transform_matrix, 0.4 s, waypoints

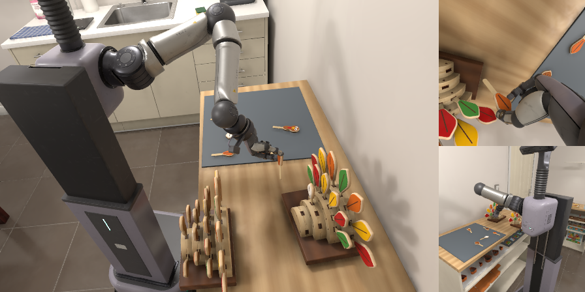R -16 -581 118, -3 -94 -33, 37 30 -88, 14, tips 13 20 105, 12 57 105, 6 37 53, -9 36 47. Base. Camera -621 -622 712, 70 24 -67, 23 -97 -11
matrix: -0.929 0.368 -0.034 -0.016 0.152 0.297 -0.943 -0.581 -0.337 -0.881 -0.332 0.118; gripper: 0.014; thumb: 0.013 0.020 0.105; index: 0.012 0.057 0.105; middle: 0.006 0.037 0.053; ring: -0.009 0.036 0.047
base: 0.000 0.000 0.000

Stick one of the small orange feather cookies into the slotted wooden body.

matrix: -0.946 0.320 0.042 -0.064 0.001 0.134 -0.991 -0.633 -0.323 -0.938 -0.127 0.109; gripper: 0.000; thumb: 0.014 0.031 0.102; index: 0.014 0.045 0.102
